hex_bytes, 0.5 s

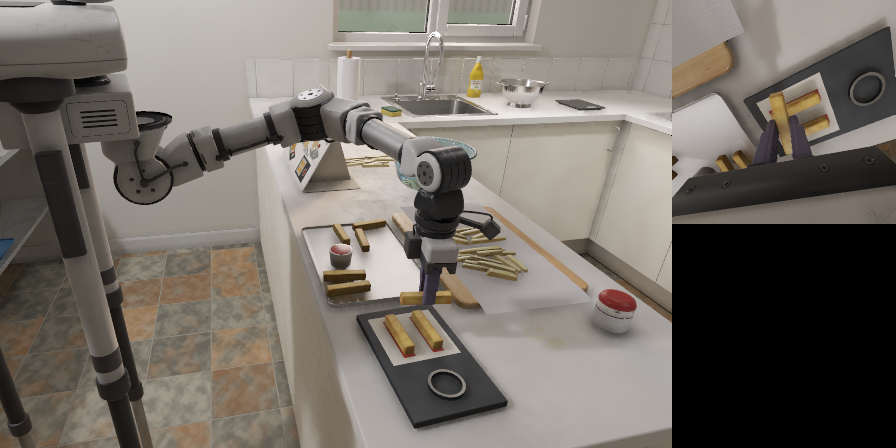R 168 459 664, 1 100 1, 6 1 -100, 17. Base. Camera 542, 1 45 89, 100 -3 0

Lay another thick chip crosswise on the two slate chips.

732A1B8B580980D579DDB800800800
